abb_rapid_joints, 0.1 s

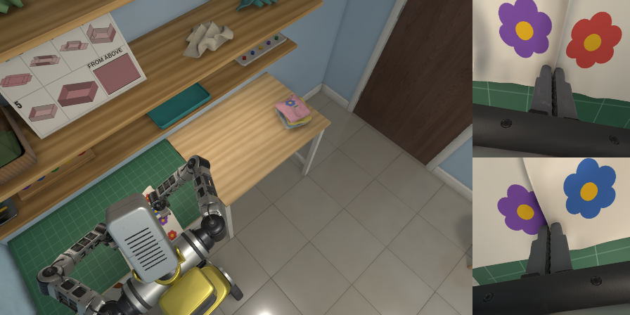R joints 86 30 -124 98 -100 55 -11, 408 -134 774, 1 1 -100, 99 -11 1, 2. L joints 85 26 -121 88 -94 56 -31, 441 128 774, 0 0 -100, -99 11 0, 2. Torso joints 424. Base. Camera -280 -73 2303, 38 -32 -86, -68 -73 -3
T_ROB_R: MoveAbsJ [86.0,29.6,-123.6,97.7,-99.9,54.7,-11.5], vmax, fine, tool0;
T_ROB_R: g_MoveTo 2.2;
T_ROB_L: MoveAbsJ [84.8,25.9,-121.4,88.4,-94.4,56.2,-31.2], vmax, fine, tool0;
T_ROB_L: g_MoveTo 2.4;
Set_torso [424.4];
Set_base [0.0,0.0,0.0];

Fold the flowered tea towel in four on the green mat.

T_ROB_R: MoveAbsJ [86.0,29.5,-123.6,97.0,-99.1,55.2,-12.3], vmax, fine, tool0;
T_ROB_R: g_MoveTo 1.4;
T_ROB_L: MoveAbsJ [84.7,25.9,-121.5,88.1,-94.4,56.2,-31.3], vmax, fine, tool0;
T_ROB_L: g_MoveTo 0.8;
Set_base [0.1,0.0,0.0];
